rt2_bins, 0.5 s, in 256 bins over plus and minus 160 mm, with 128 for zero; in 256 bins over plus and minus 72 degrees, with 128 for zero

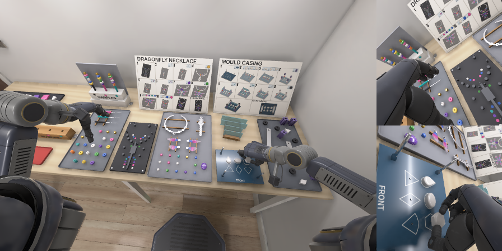R 415 -241 31, 14 -9 -99, 53 85 0, 11, tips 18 28 107, 18 64 108, 6 44 63, -10 42 56, -22 41 51. L 403 368 230, 0 0 -100, -100 0 0, 96, tips 15 12 123, 21 -106 124, 4 -106 125, -13 -107 122, -28 -104 102. Base. Camera 106 7 663, 60 5 -79, 9 -100 0

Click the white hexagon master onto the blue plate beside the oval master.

0 128 128 112 129 127 132 255 128 130 127 128 126 127 128 129 128 127 129 127 128 129 128 128 128 128 128 128 128 0 128 128 128 128 128 128 128 128 128 128 128 128 128 128 128 128 128 128
